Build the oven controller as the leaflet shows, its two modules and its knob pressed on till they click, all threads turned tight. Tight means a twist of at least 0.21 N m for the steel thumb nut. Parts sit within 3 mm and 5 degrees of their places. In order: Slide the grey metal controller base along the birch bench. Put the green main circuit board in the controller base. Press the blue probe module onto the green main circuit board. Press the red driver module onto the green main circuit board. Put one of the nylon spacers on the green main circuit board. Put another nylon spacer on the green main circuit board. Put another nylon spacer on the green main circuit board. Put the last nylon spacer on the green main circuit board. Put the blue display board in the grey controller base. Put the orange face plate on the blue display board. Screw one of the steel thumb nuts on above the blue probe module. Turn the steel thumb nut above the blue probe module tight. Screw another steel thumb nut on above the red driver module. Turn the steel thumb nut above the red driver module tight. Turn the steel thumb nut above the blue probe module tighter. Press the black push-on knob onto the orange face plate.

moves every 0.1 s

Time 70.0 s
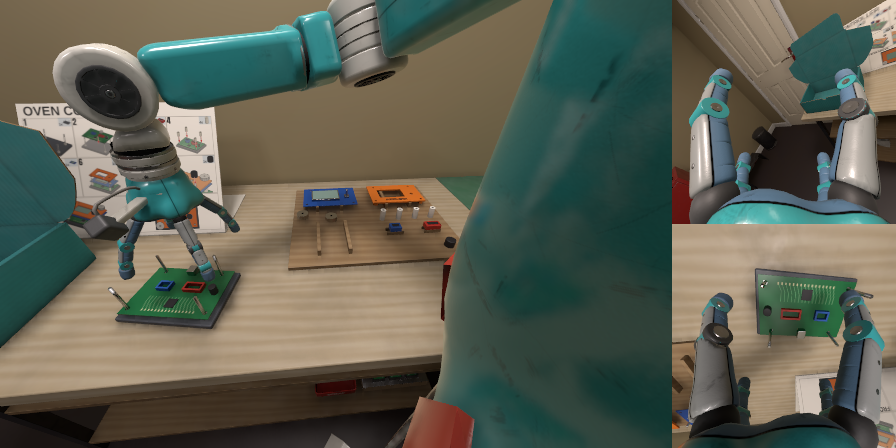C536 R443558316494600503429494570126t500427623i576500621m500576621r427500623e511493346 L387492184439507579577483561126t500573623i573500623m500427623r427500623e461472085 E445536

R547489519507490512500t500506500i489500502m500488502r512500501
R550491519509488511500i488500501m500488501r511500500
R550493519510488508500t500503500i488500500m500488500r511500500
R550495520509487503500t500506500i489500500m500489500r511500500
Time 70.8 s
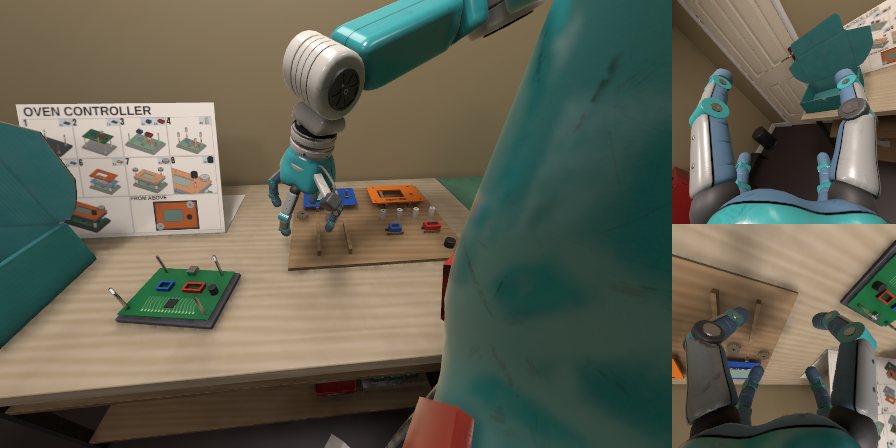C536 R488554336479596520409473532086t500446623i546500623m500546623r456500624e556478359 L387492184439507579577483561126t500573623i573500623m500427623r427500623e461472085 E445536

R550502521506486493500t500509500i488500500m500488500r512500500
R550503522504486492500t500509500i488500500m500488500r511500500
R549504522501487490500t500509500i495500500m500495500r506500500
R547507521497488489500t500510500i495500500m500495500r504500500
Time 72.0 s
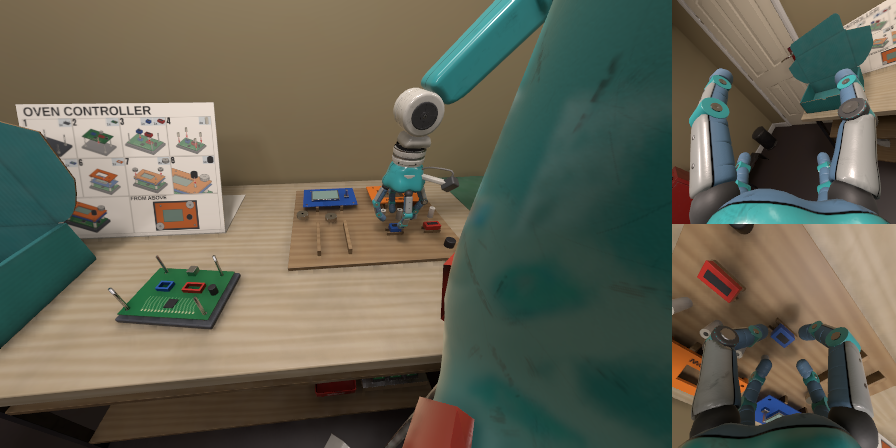C536 R535570356500600500400500491050t500468623i530500623m500531623r470500623e582461351 L387492184439507579577483561126t500573623i573500623m500427623r427500623e461472085 E445536

Rr498500500
R500499500
hold
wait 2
R501504500t500505500i495500500m500495500r505500500
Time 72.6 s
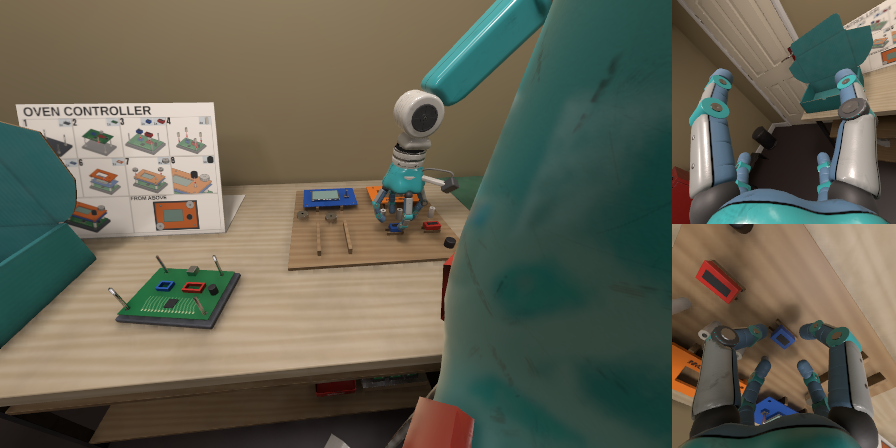C536 R535571356500600500400500491050t500468623i531500623m500532623r468500623e582462351 L387492184439507579577483561126t500573623i573500623m500427623r427500623e461472085 E445536

R501509500500499500500
R501512499t500505500m500495500r505500500
R500512499t500505500i495500500m500495500r505500500
R501509500t500505500i495500500m500495500r505500500
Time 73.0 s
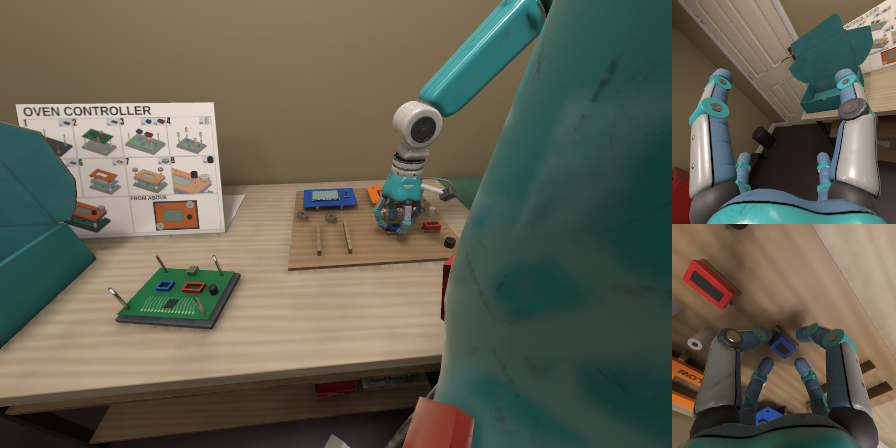C536 R536576356500600500401500490039t500474623i526500623m500526623r474500623e581465352 L387492184439507579577483561126t500573623i573500623m500427623r427500623e461472085 E445536

R500504500t500505500i495500500m500495500r505500500
Rt500505500i495500500m500495500r505500500
R500499500t500505500i495500500m500495500r505500500
Rt500505500i495500500m500495500r505500500
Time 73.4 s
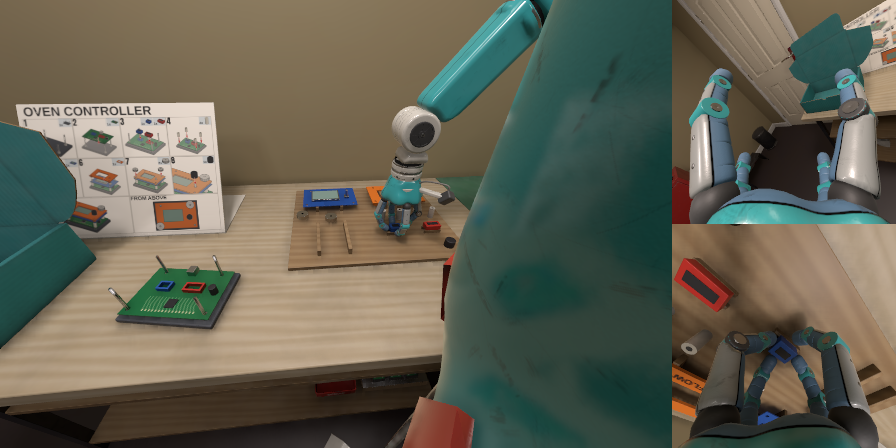C536 R536577356500600500401500490027t500480623i520500623m500521623r480500623e580466353 L387492184439507579577483561126t500573623i573500623m500427623r427500623e461472085 E445536

Rt500505500i495500500m500495500r505500500
Rt500500499i495500500m500499500r505500500
R500498500t500499500i495500500r505500500
R500491500i495500500m500500499r501500500
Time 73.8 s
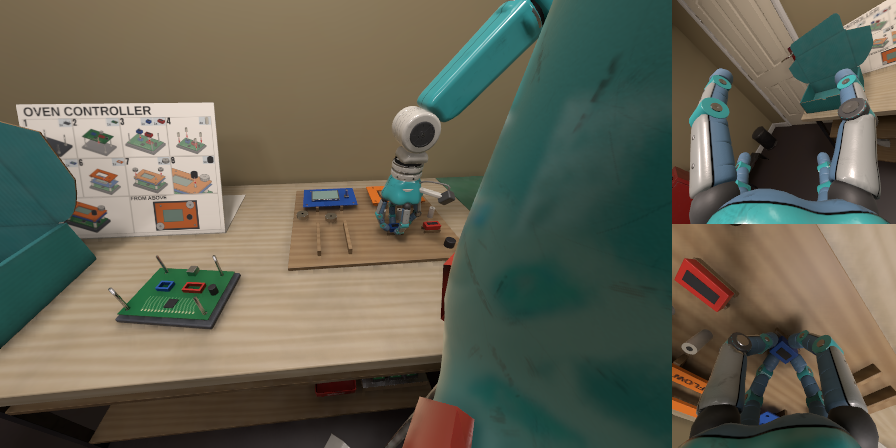C536 R536577356500600500401500490024t500482623i516500623m500519624r484500624e580466353 L387492184439507579577483561126t500573623i573500623m500427623r427500623e461472085 E445536

R499483499t500501500i498500499m500497499r503500499
R493473497501500501500t500516492i479500486m500477487r523500486
R485468494502501501500t500527482i464500469m500462471r538500469
R472470488505501502500
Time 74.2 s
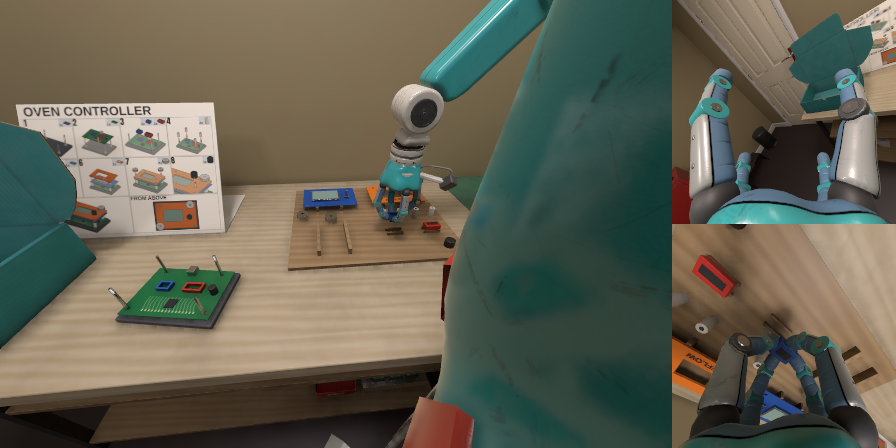C536 R532567355499600502400500490020t500484622i513500622m500517622r485500623e582460351 L387492184439507579577483561126t500573623i573500623m500427623r427500623e461472085 E445536

R460476483508501504500i467500472m500465473
R454482481510501507500i467500473r535500471e482509509
R453486481510501509500
R452488481508502509500
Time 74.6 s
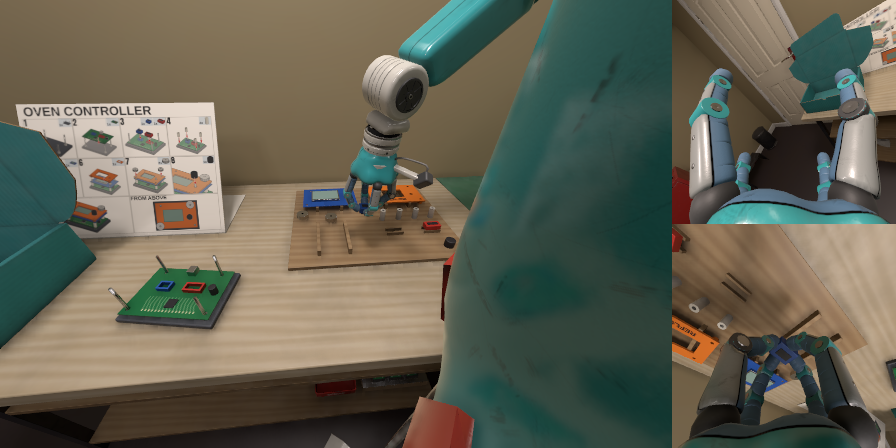C536 R513559348490598516401492491019t500484622i512500622m500517622r486500623e576464354 L387492184439507579577483561126t500573623i573500623m500427623r427500623e461472085 E445536

R452490480506502509500
R451492481502501508500
R451494481498501506500
R451495481497501505500
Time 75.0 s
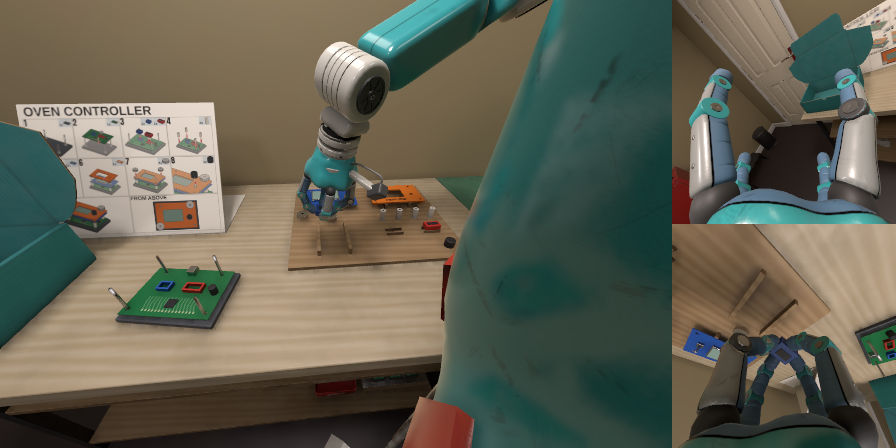C536 R492556340480596520402481493019t500484622i512500622m500517622r486500623e562474358 L387492184439507579577483561126t500573623i573500623m500427623r427500623e461472085 E445536

R451496481497501504500
R451496481497502504500e458517501
R451496481497502504500e456514498
R451498481496501502500
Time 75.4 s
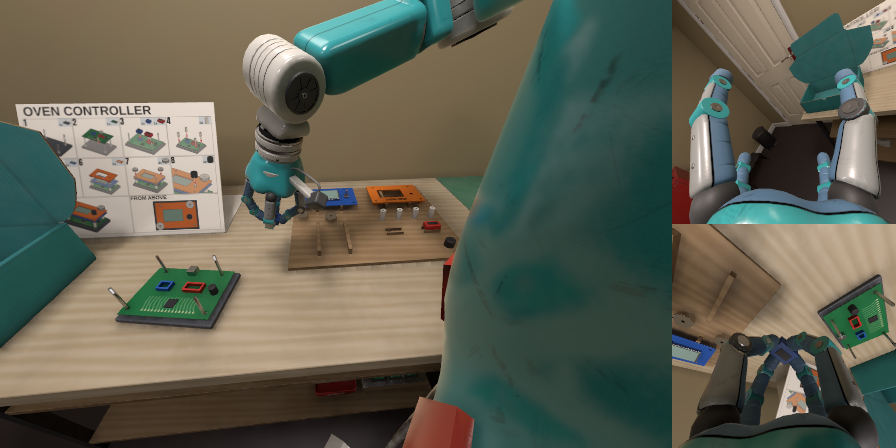C536 R470554331474595516403475497019t500484622i512500622m500517622r486500623e543481358 L387492184439507579577483561126t500573623i573500623m500427623r427500623e461472085 E445536

R451499481494501499500
R450500482493501494500
R450501482493501491500
R449502481493501489500
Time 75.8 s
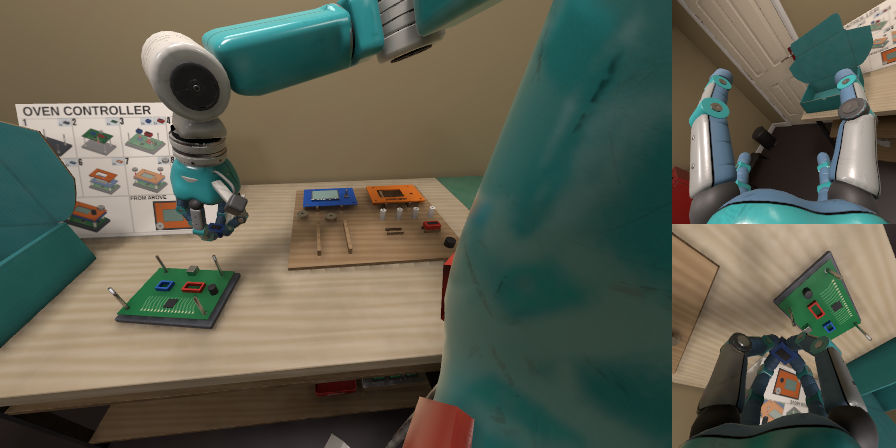C536 R449555323482598507402482500019t500484622i512500622m500517622r486500623e521486353 L387492184439507579577483561126t500573623i573500623m500427623r427500623e461472085 E445536

R450503481494501488500
R451507481495501490500
R455513483497502492500
R473524490t500525482i466500471m500463470r537500468
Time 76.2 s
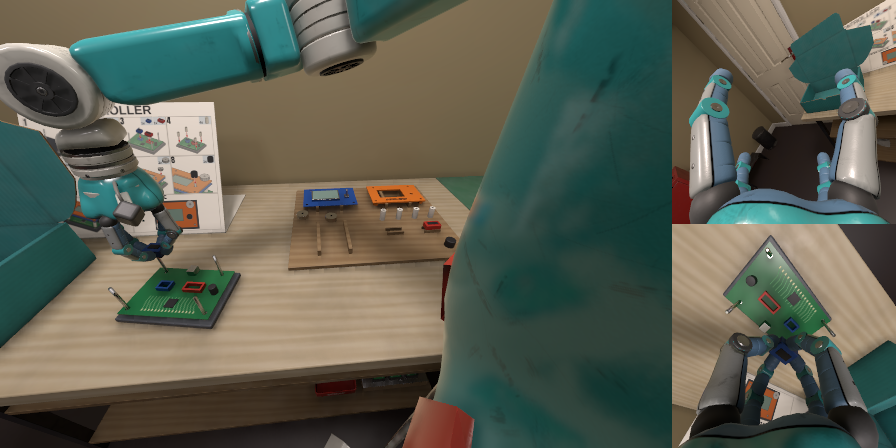C536 R428559315498600499400498503019t500484622i512500622m500517622r486500623e497490337 L387492184439507579577483561126t500573623i573500623m500427623r427500623e461472085 E445536

R490531497t500528479i463500465m500460464r540500462
R500528502t500531476i460500460m500457459r542500457
R501518501t500527481i464500468m500461467r538500465
R500508501t500524484i467500474m500465473r535500471
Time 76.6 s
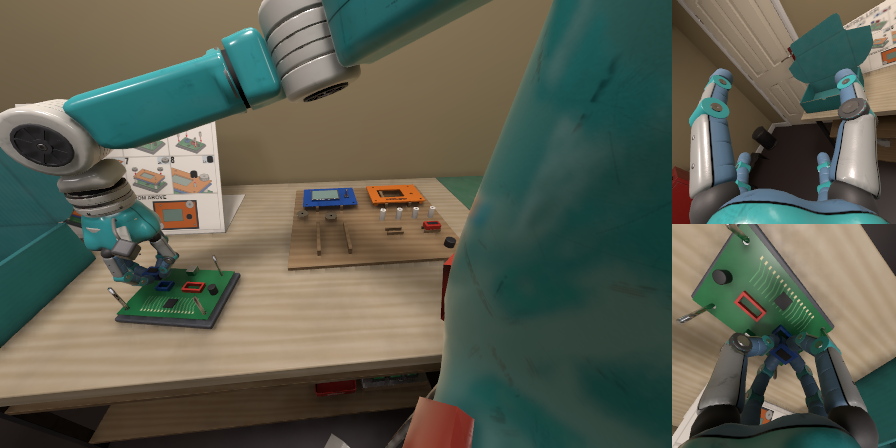C536 R426570314499600499400499504019t500484622i512500622m500517622r486500623e494496331 L387492184439507579577483561126t500573623i573500623m500427623r427500623e461472084 E445536

hold
R501499500
hold
hold
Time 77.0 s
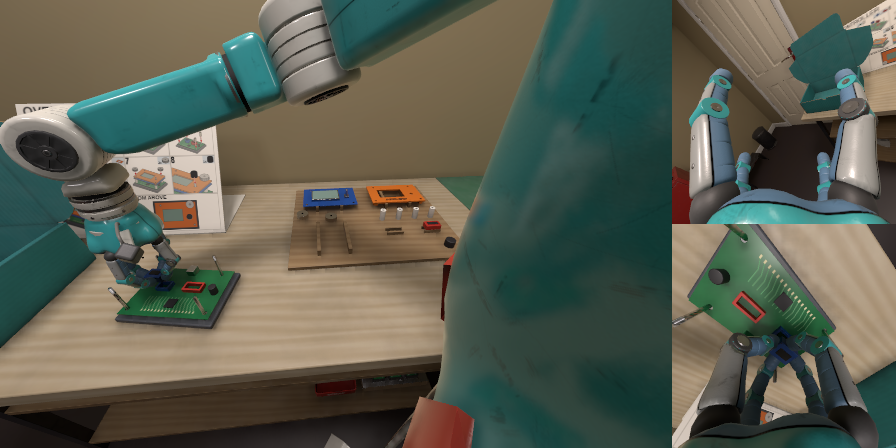C536 R426571314498600499400498503019t500484622i513500622m500517622r486500623e494496331 L387492184439507579577483561126t500573623i573500623m500427623r427500623e461472085 E445536

hold
R502502499502501498500
R503504498504502497500
R502503498504501499500
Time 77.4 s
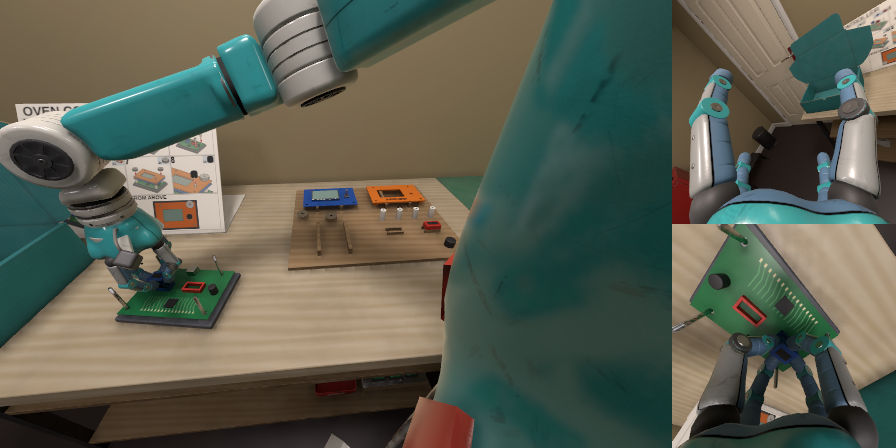C536 R426572314501600503400501505019t500484622i513500622m500517622r486500623e493497329 L387492184439507579577483561126t500573623i573500623m500427623r427500623e461472085 E445536

hold
R501499501500500500500
hold
hold
R501500499
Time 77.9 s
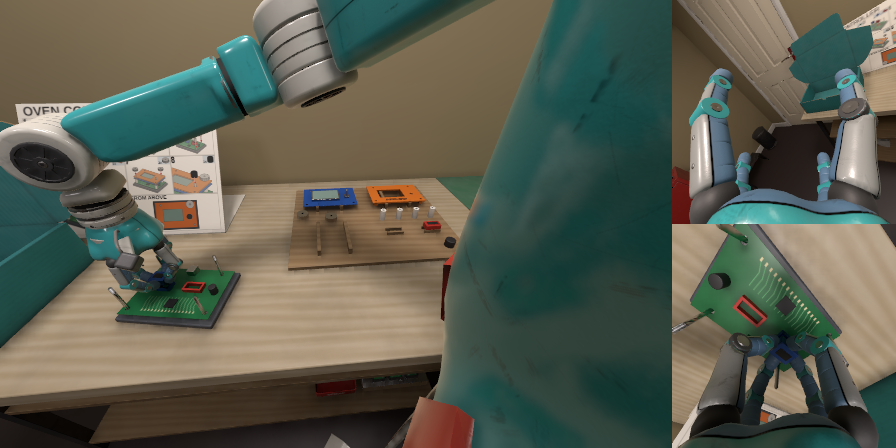C536 R426573314501600503400501505019t500484622i513500622m500517622r486500623e493497329 L387492184439507579577483561126t500573623i573500623m500427623r427500623e461472085 E445536

R501502499
R501503499
R501503500
R501504500t500527481i464501469m500461467r538501465
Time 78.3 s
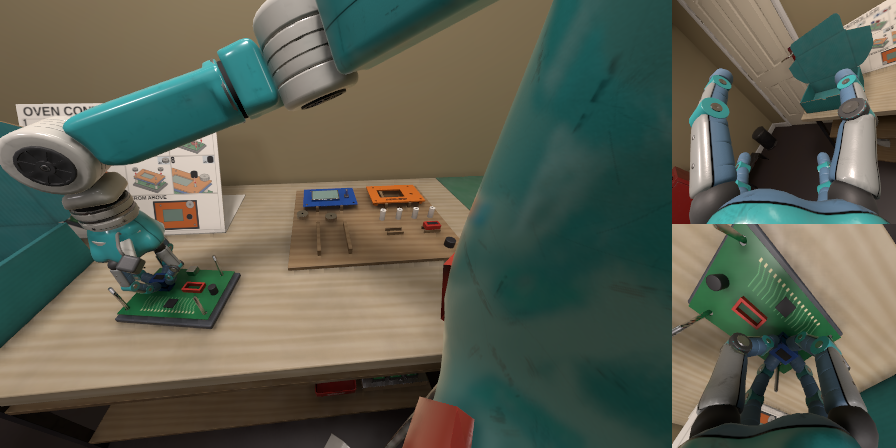C536 R426573314501600503400500505019t500484622i513500622m500517622r486500623e493497329 L387492184439507579577483561126t500573623i573500623m500427623r427500623e461472085 E445536

R501504500t500529477i461501463m500459461r541500459e498499498
R501504500t500532474i459500458m500457456r543500454
hold
hold
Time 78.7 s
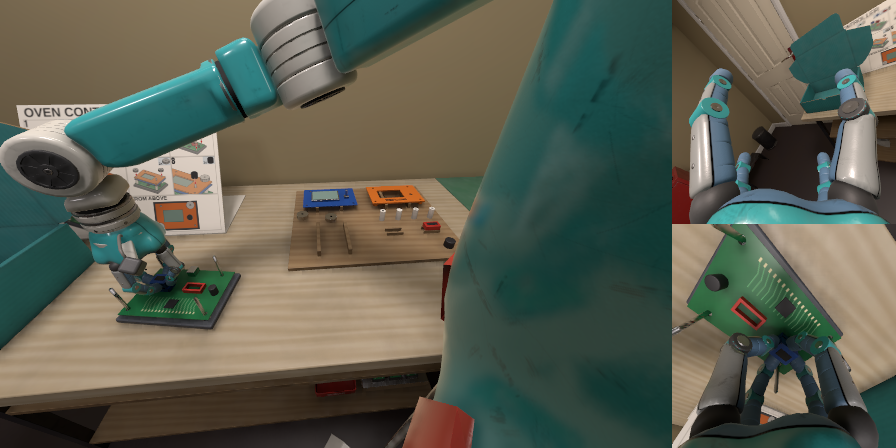C536 R426574314501600503400500505019t500485622i512500622m500517622r486500622e492497329 L387492184439507579577483561126t500573623i573500623m500427623r427500623e461472085 E445536

R501505500
R501507500
R501508500
R501509501
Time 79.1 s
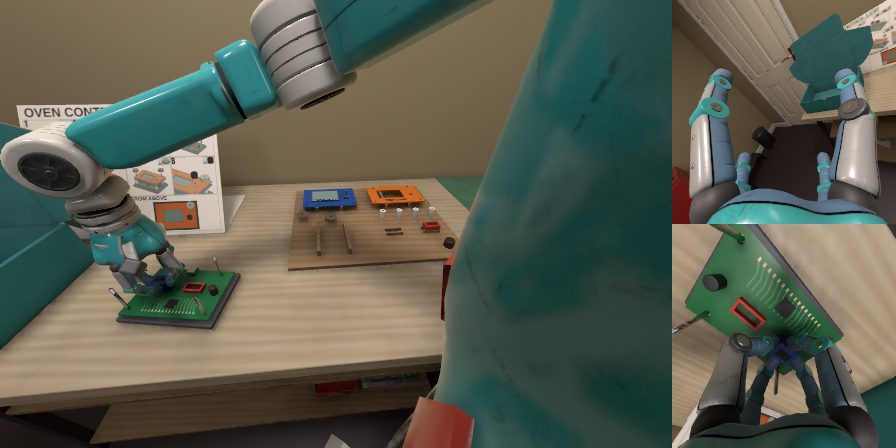C536 R426575314500600504400500505019t500485622i512500622m500517622r486500622e492497329 L387492184439507579577483561126t500573623i573500623m500427623r427500623e461472085 E445536

hold
Rt500532474i459500456m500457458
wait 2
R501509501
R502511501
R502513501
